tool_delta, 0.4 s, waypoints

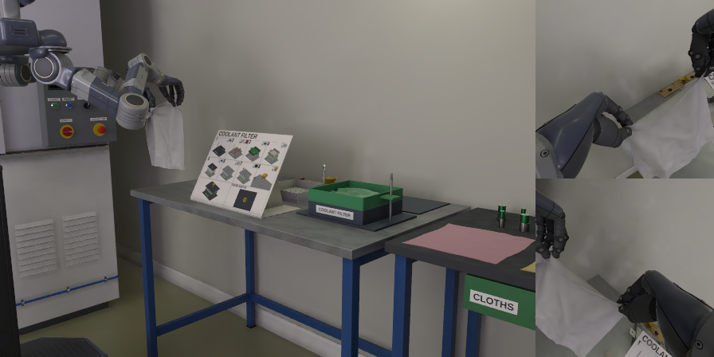R -379 35 2011, 20 91 37, 49 -42 77, 0, tips 13 43 124, 22 47 125, 3 49 127, -13 47 122, -27 49 109. L -509 59 2152, 47 88 3, -74 41 -54, 0, tips 14 -39 124, 22 -51 126, 9 -54 127, -13 -47 122, -28 -49 109. Base. Camera 1270, 0 17 99, 100 1 0

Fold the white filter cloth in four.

R510518496499490500501t509543472i496476487m503484491r500500500l500500500 L491499524501519486500t508457474i497525487m496516491r500500500l500499500 B500500500
